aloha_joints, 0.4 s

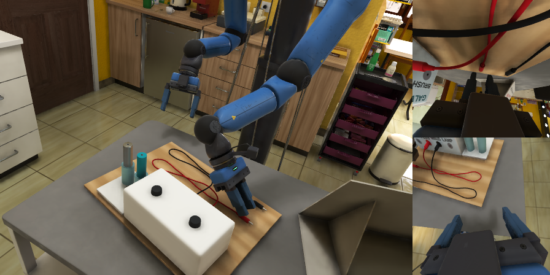R joints 3 -33 128 14 -59 -22, 370 -183 105, 61 18 -78, 28 -96 0, 94. L joints -22 29 49 -44 -89 -74, 581 178 48, 13 69 -71, -98 19 0, 24. Torso joints 806. Base. Camera 1124 272 595, -76 -34 -55, -49 86 15
[-0.389, 0.499, 0.860, -0.766, -1.558, -1.288, 0.25, 0.047, -0.572, 2.238, 0.243, -1.024, -0.384, 1.00, 0.806, 0.000, 0.000, 0.000]

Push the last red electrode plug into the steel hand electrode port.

[-0.388, 0.538, 0.725, -0.770, -1.487, -1.221, 0.25, 0.046, -0.572, 2.239, 0.243, -1.023, -0.384, 1.00, 0.806, 0.000, 0.000, 0.000]
